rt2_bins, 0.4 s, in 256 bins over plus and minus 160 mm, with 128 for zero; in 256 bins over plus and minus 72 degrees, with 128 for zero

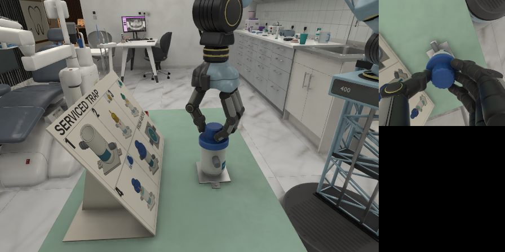R 749 -38 970, 0 1 -100, -61 79 1, 43, tips 0 -32 176, 30 26 178, 0 35 178, -30 25 177. Camera 1037 428 1245, -38 -81 -45, -90 43 -1

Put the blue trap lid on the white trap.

0 127 128 127 127 129 54 208 128 130 128 128 127 127 128 127 128 128 128 128
